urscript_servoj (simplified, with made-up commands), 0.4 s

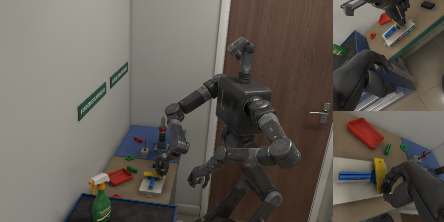R joints 61 -1 -93 78 38 -110 138, 425 16 68, 0 0 -100, 51 -86 0, 19, tips 9 29 124, 24 63 125, 6 63 125, -10 43 56, -22 42 51. L joints 70 77 -110 136 23 -41 57, 300 230 110, 0 0 -100, -87 50 0, 31, tips 15 -24 124, 24 -70 126, 7 -70 125, -10 -40 66, -22 -39 59. Torso joints 372. Base. Camera 899 1495 1059, -29 -88 -38, -96 29 5
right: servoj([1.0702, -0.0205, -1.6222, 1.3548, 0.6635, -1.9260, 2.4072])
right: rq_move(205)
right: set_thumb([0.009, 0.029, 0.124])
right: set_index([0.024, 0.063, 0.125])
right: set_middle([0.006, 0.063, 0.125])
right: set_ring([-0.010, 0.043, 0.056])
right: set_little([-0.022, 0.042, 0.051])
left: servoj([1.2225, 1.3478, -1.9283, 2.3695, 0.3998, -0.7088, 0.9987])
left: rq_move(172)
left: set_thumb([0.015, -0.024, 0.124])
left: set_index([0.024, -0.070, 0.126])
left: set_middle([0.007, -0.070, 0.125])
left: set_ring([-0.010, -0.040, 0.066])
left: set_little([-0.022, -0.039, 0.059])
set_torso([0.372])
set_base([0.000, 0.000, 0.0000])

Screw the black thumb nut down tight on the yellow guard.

right: servoj([1.0695, -0.0219, -1.6193, 1.3518, 0.6656, -1.9287, 2.4108])
right: rq_move(184)
right: set_thumb([0.010, 0.024, 0.124])
right: set_index([0.024, 0.069, 0.125])
right: set_middle([0.005, 0.068, 0.125])
right: set_ring([-0.010, 0.042, 0.057])
right: set_little([-0.021, 0.041, 0.051])
left: set_thumb([0.015, -0.023, 0.124])
left: set_index([0.023, -0.071, 0.125])
left: set_middle([0.007, -0.069, 0.125])
left: set_ring([-0.010, -0.040, 0.065])
left: set_little([-0.021, -0.039, 0.060])
